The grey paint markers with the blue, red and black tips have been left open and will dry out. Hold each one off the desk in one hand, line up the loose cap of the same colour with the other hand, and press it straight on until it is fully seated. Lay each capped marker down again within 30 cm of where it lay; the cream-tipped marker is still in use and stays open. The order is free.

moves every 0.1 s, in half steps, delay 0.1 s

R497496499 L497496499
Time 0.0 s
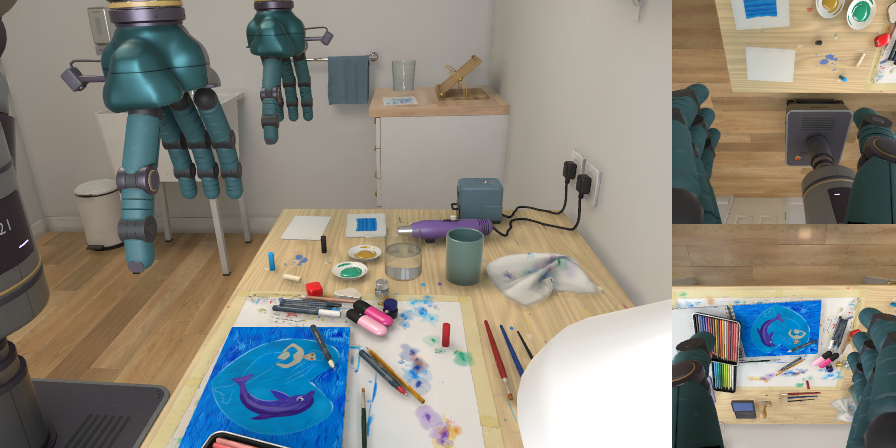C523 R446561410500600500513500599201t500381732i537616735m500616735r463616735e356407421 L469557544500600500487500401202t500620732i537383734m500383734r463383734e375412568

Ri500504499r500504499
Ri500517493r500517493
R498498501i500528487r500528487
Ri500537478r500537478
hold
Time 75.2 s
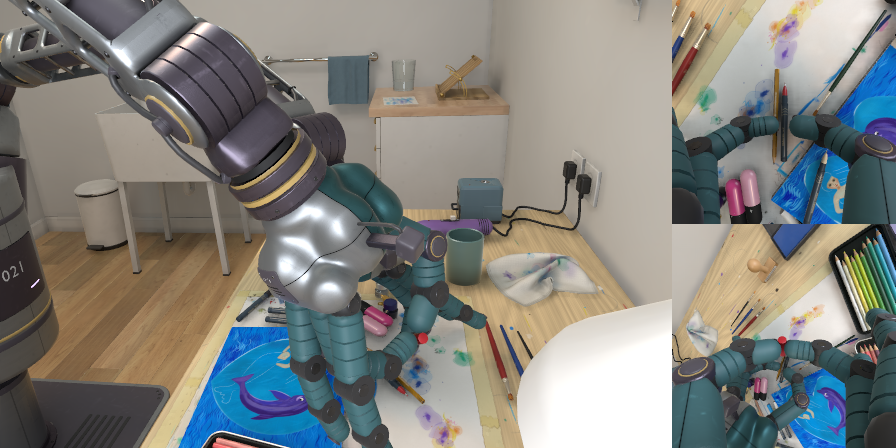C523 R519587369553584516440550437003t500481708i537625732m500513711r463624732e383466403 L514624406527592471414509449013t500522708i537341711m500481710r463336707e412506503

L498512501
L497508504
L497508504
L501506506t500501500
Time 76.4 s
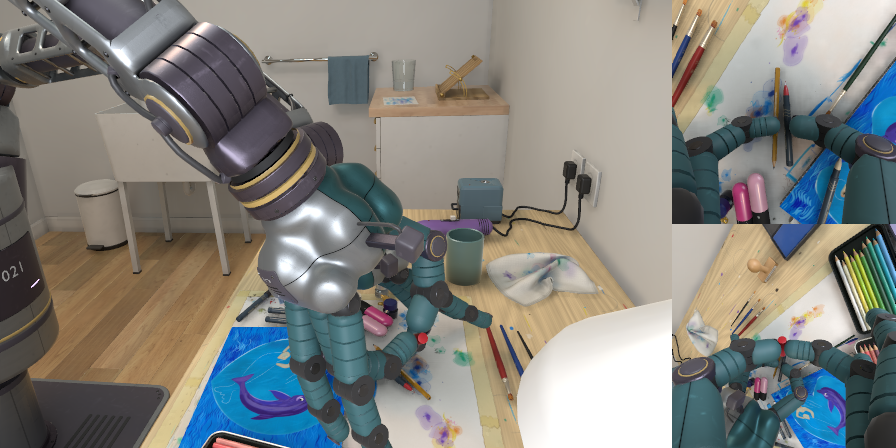C523 R519587369553584516440550437003t500481708i537625732m500513711r463624732e383466403 L517626408534591474415518450012t500522707i537341711m500481710r463336707e410504500

hold
L497500504
L497500504502500499500t500499501i500495496m500501501
Lt500495501m500505500
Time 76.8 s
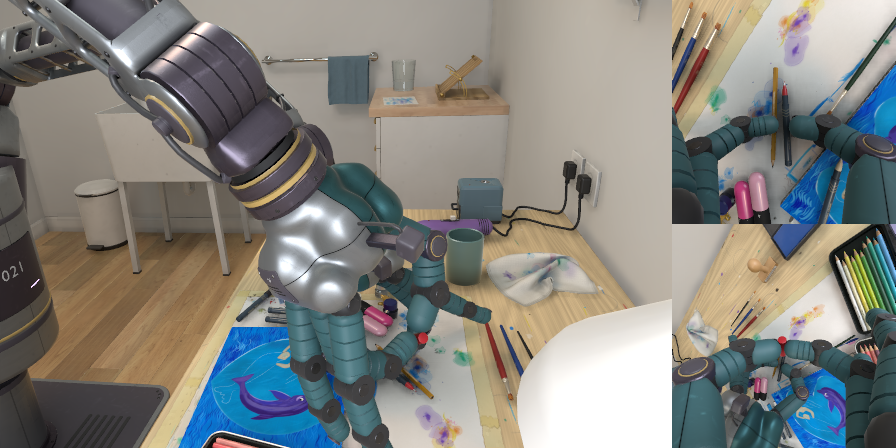C523 R519587369553584516440550437003t500481708i537625732m500513711r463624732e383466403 L517626408536590475416520450013t500522707i537340711m500480711r463336707e410503499

Lm500506500
Lm500506499
Lt500496500m500506499
Lm500505500
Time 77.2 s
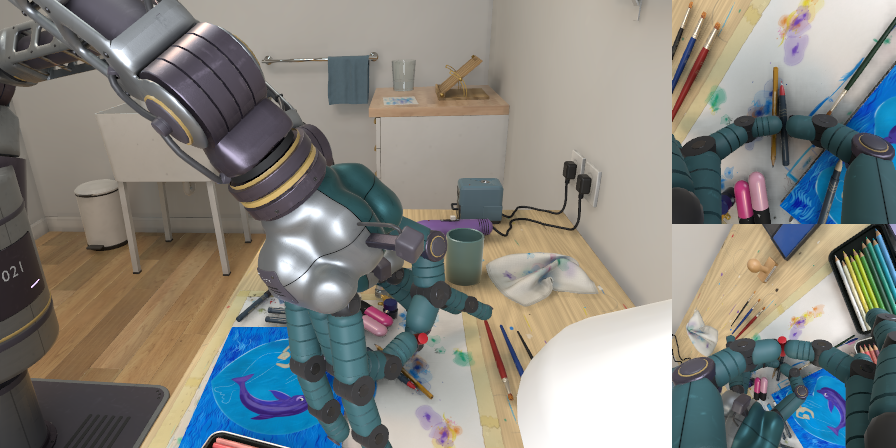C523 R519587369553584516440550437003t500481708i537625732m500513711r463624732e383466403 L517626408536590476416521450003t500517708i537336707m500486711r463336707e410503499

Lt500499499i500502501m500505497r500501501
Lt500495496i500506505m500512493r500506505
Lt500490493i500510508m500518488r500511509
Li500510508r500511509
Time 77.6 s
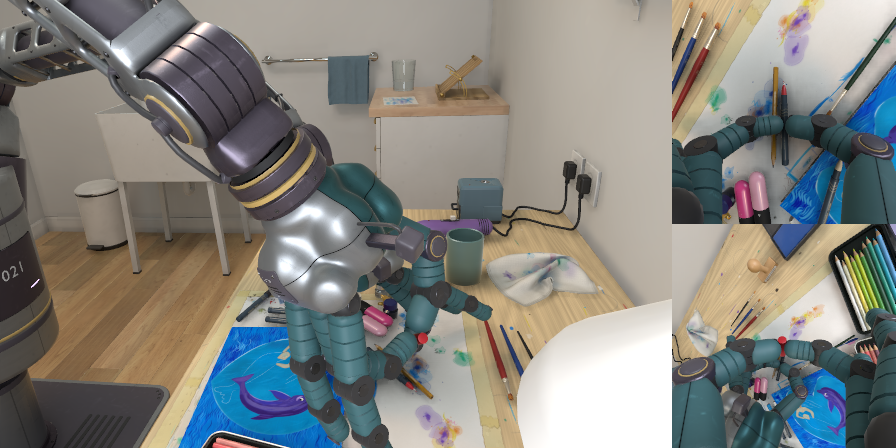C523 R519587369553584516440550437003t500481708i537625732m500513711r463624732e383466403 L517626408536590476416521451002t500517708i537340710m500487711r463339710e410503499

Lt500488493i500510508m500519488r500510508
Li500510507r500510507
Li500511507r500511507
Li500511507m500520488r500511507
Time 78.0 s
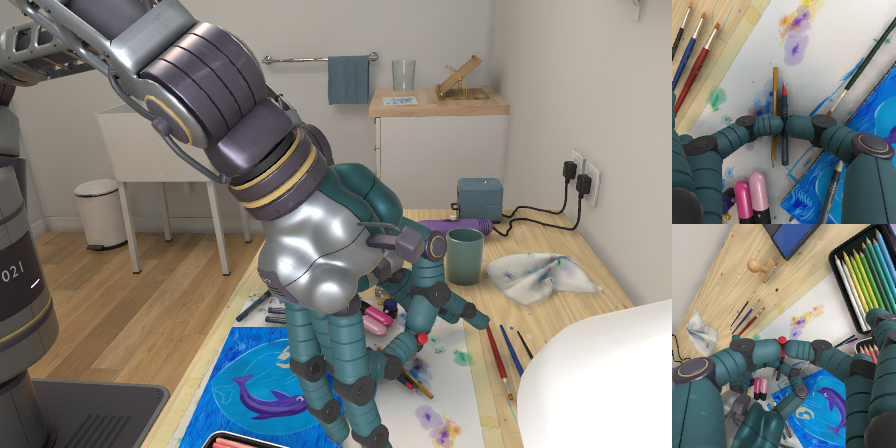C523 R519587369553584516440550437003t500481708i537625732m500513711r463624732e383466403 L517626408536590476416521451002t500517708i537352719m500487711r463353720e410503499

L497496504i500511507r500511507
L497494504i500511506r500511506
L497484504t500489494i500511506m500519489r500509505
L497470504496500497500t500492496i500511505m500514492r500507503
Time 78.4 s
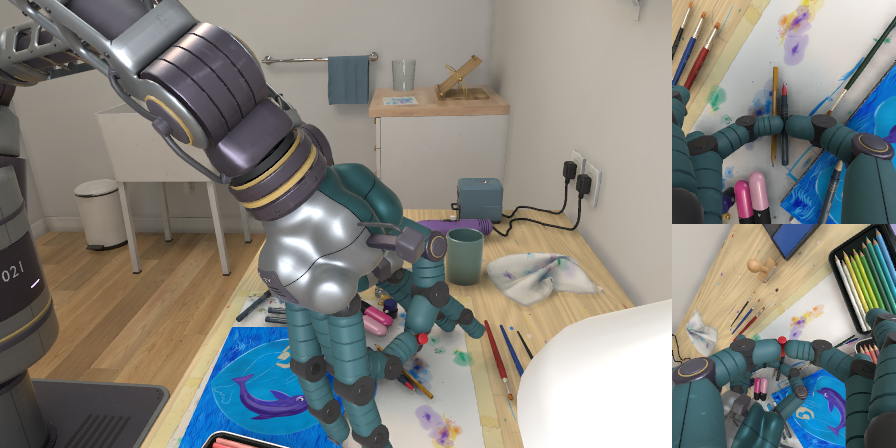C523 R519587369553584516440550437003t500481708i537625732m500513711r463624732e383466403 L517626408536590476416521451002t500517708i537366727m500487711r463366728e410502499

R498494505 L496454504490502494500t500494497i500510505m500510494r500507503
R499492507 L488446506482504491500
R502492521 L482440509473506487500t500493496i500503501m500512493r500505502
R506492538 L477438507465510484500t500492495m500514492
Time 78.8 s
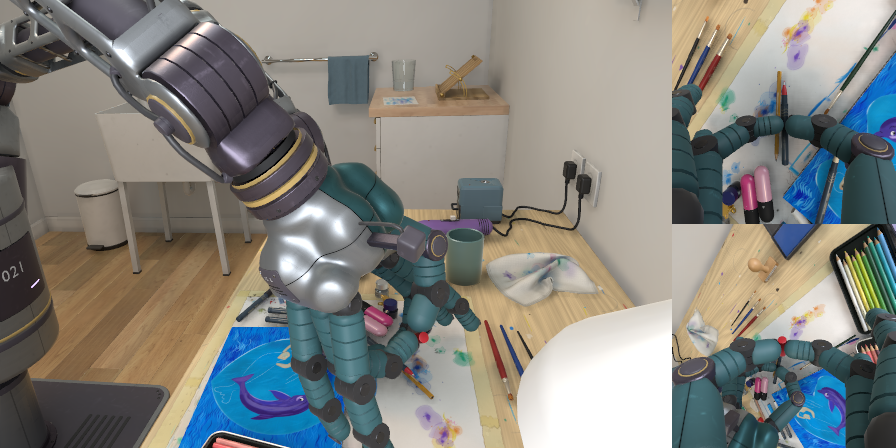C523 R520587370552584516440550437003t500481708i537625732m500513711r463624732e383466404 L516618408541585468416521450002t500517708i537376733m500487711r463374731e409488508

R508492556 L473438509461510484500t500491494m500516490
R509492567 L472438507459510485500t500490493i500499500m500517489
R504498565 L473442505461510484500t500488493m500519488
R499504555 L475450504463510485500
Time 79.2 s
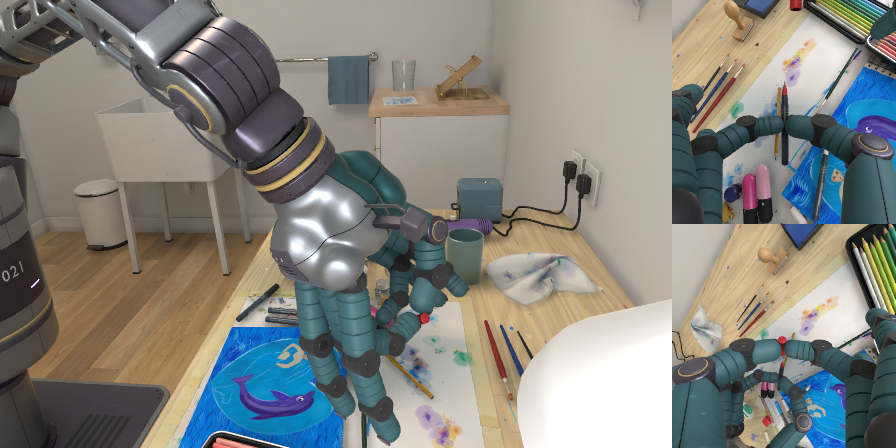C523 R522586381553583516440550437003t500481708i537625732m500513711r463624732e384463410 L512604409549567444416519450001t500517708i537376732m500487711r463376732e406474519

R494508537 L479462502472508489500
R495506525 L485474501481506494500
R495502512 L489484496490504498500
L496494500
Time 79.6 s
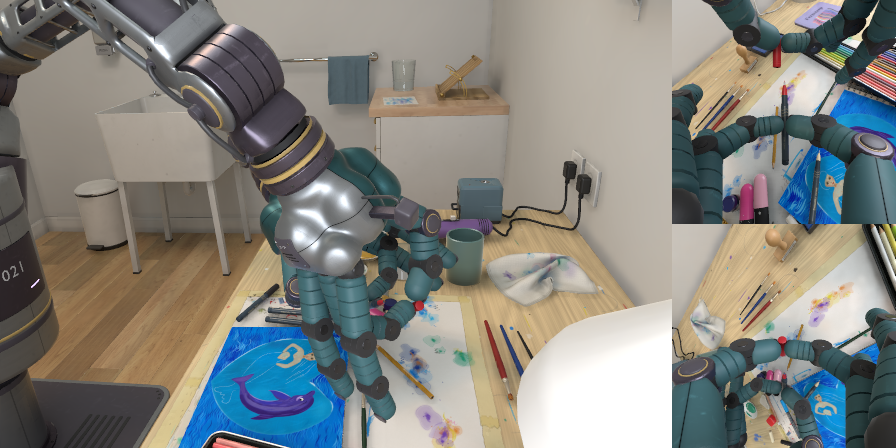C523 R521588388553584516440550437003t500481708i537625732m500513711r463624732e383461412 L508597409551552432415518450001t500517708i537376732m500487711r463376732e407474527

R496496502 L497496499496502502500t500489493m500518489
L498496501498502501500t500492495i500502501m500513493r500502501
L497496504t500494496m500510495
R499494503500498500500 Lt500495496i500501500m500509495
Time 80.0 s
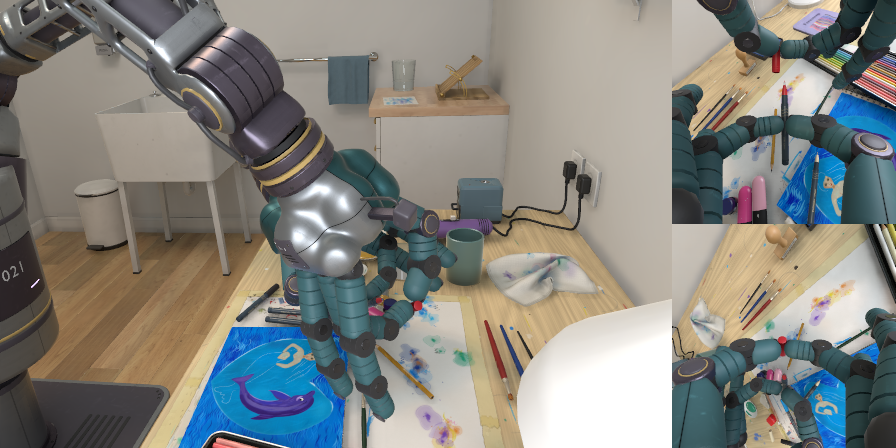C523 R521588388553584516440550437003t500481708i537625732m500513711r463624732e383461412 L508597409550552430414517451001t500517708i537377733m500487711r463377733e408475529

Lr500500499
R499496503 Li500499499r500499499
L497496499
hold
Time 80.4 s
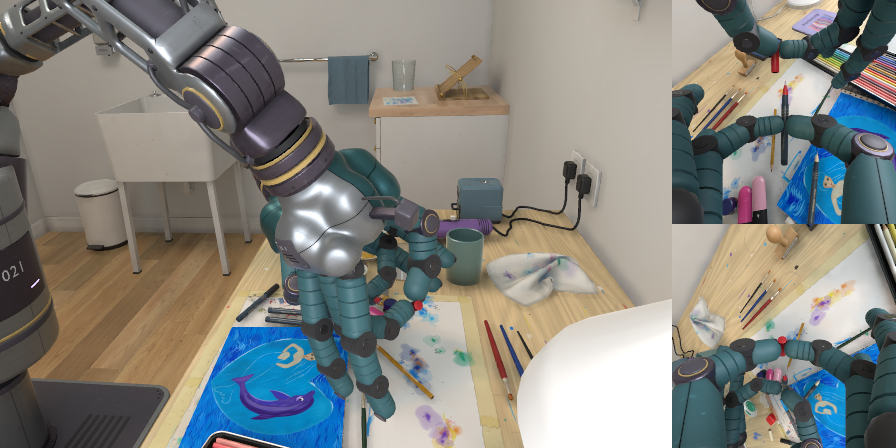C523 R521588388552584517441550437003t500481708i537625732m500513711r463624732e384462412 L508597409550552430414517451001t500517708i537377733m500487711r463377732e408475529

L496496500
Le502508490
hold
R495494503 L500496500499500498500t500494497i500499500r500499500
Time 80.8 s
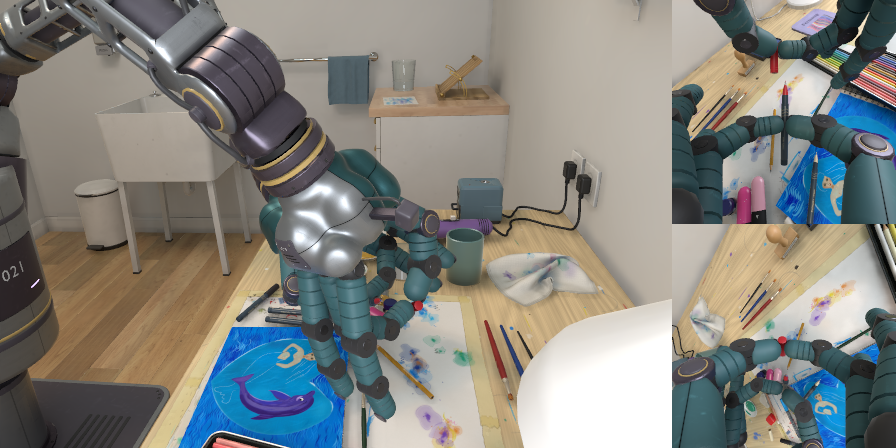C523 R521588388552584517441550437003t500481708i537625732m500513711r463624732e384462412 L508597408550551430414517451001t500517708i537377732m500487711r463377732e408475528

R491492505 L504500503497498499500
R484492508 L504504500495500498500
R479492511 L509508500492500497500
R479490511 L509510500492498497500t500494496
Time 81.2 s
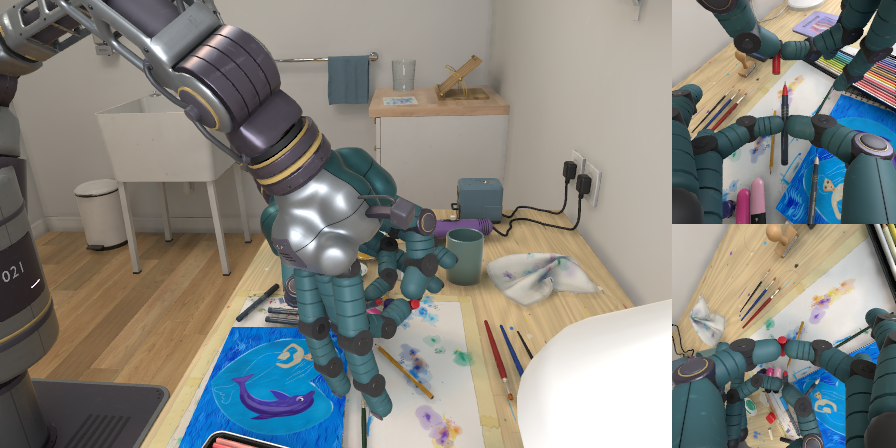C523 R519588389553583517441550437003t500481708i537625732m500513711r463624732e382459412 L509598408550549429415516451001t500517708i537375732m500487711r463376732e409478528

R484490508 L504504500t500493495m500512493
R491492505 L500498500496500497500i500501500r500501500
Lt500494497m500509495
R497496504501500502500 Lt500494496
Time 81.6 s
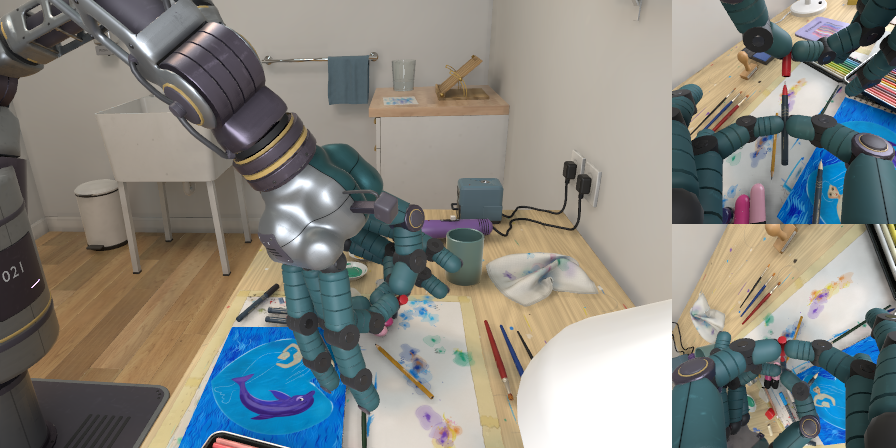C523 R516587390553583516441550437003t500481708i537625732m500513711r463624732e380457412 L511599408551546428415516450002t500517708i537376732m500487711r463376732e410480528

L498498501
Lr500499500
Rt500510494i500501499m500484490r500501500
R498498505t500512493m500481488
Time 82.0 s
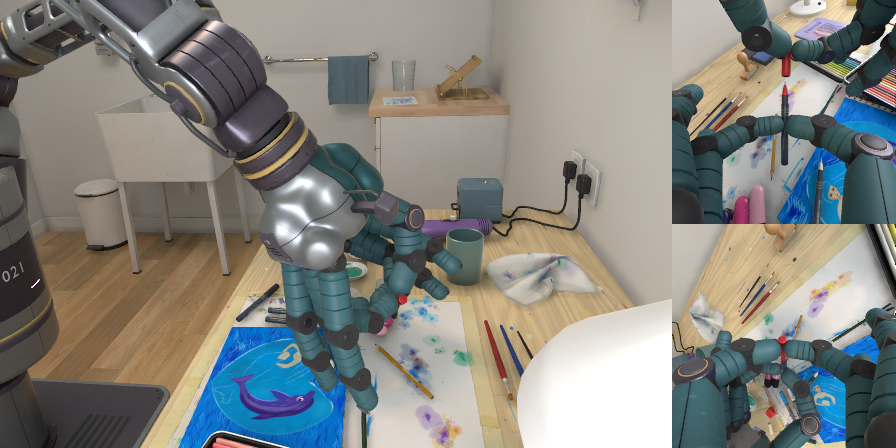C523 R516587390552584517440550437003t500481708i537625732m500513711r463624732e380457412 L511599408551546428415516450002t500517708i537377732m500487711r463376732e410480528

R498500510t500513493
R495504516i500499500r500499500
R491506518
R490510521
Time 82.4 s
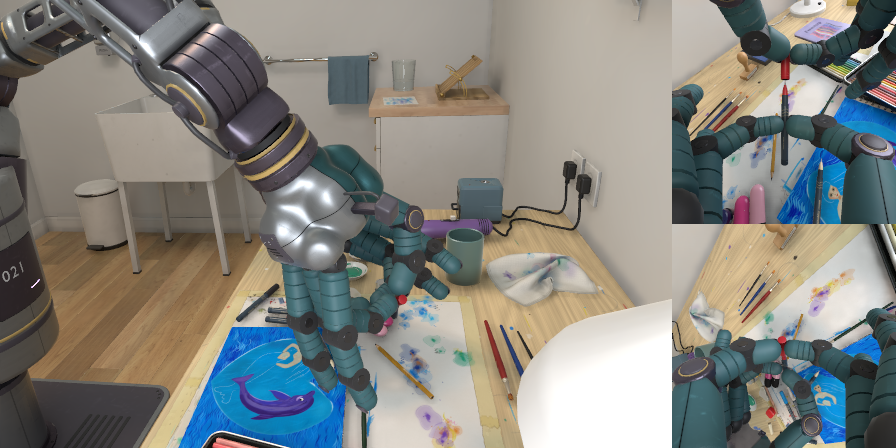C523 R516588392552584517440550437003t500481709i537625732m500513711r463625732e380457413 L511599408551546428415516450002t500517708i537377732m500487711r463376732e410480528

R490510521
R489514523
R490510521
R493506517
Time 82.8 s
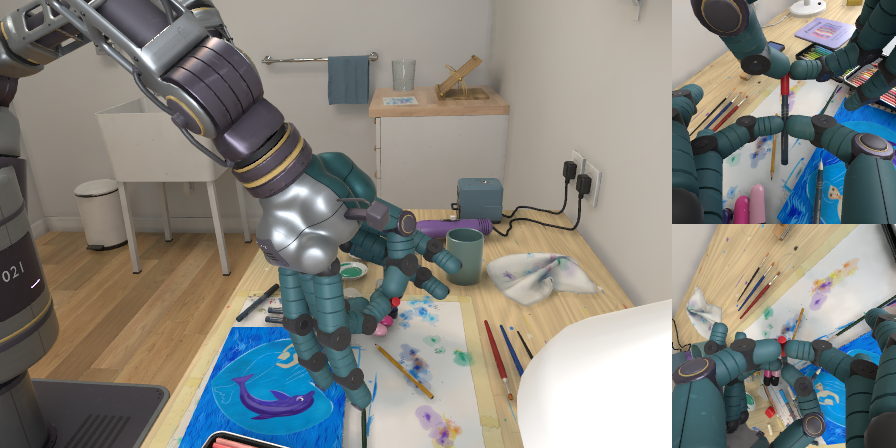C523 R514592396552584517440550437003t500481709i537624732m500513711r463624732e380456413 L511599408551546428415516450002t500517708i537377732m500487711r463376732e410480528

R495502512
hold
R496502509 Lt500493496i500499500m500511494
R496502509 Lt500492495m500513492
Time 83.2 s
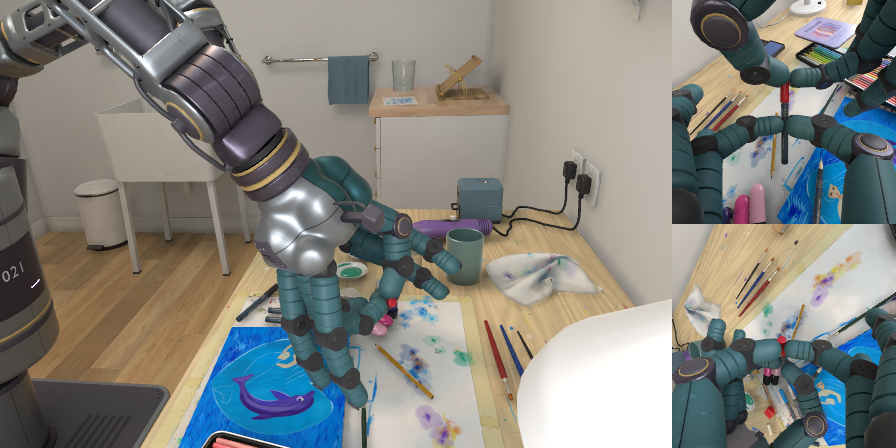C523 R514593397552584516440550437003t500481709i537624732m500513711r463624732e380456413 L511600408551546428415516450002t500517708i537377732m500487711r463376732e410480528

R495504512 Lt500491494m500514491
R493504513 Lt500490494m500516490
R492506515 Lt500489493m500518489
R492508515 Lt500488493m500519489
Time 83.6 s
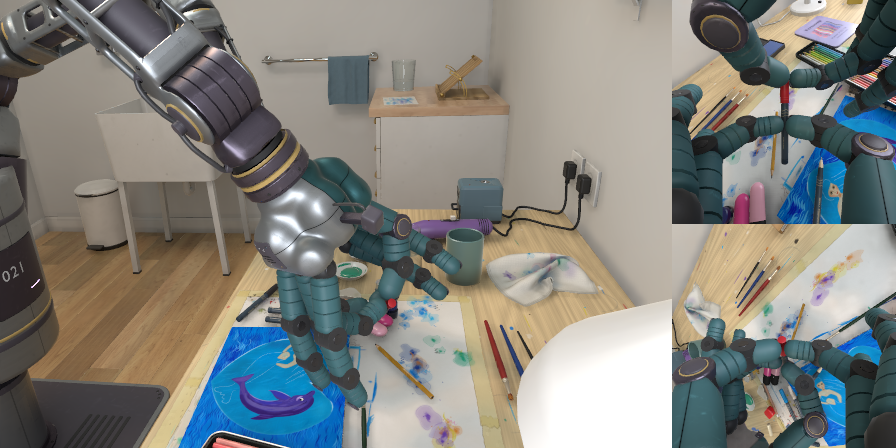C523 R513593398553583516440550437003t500481709i537624732m500513711r463624732e380456414 L510600408551546428415516450002t500517708i537375732m500487711r463376732e410480528

R493508517
hold
hold
hold
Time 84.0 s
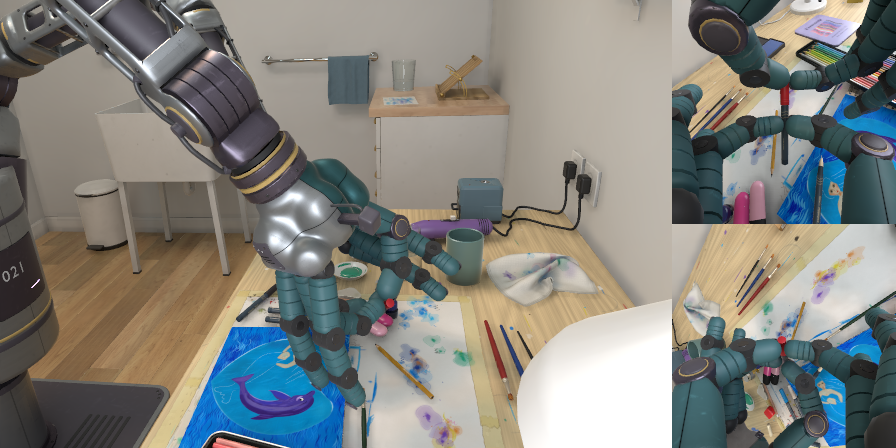C523 R513594399553583516441550437003t500481709i537624732m500513710r463624732e380456414 L510601409551547428415516450002t500517708i537375732m500487711r463376732e410480529

R494508514
R493510517
R493510517
hold
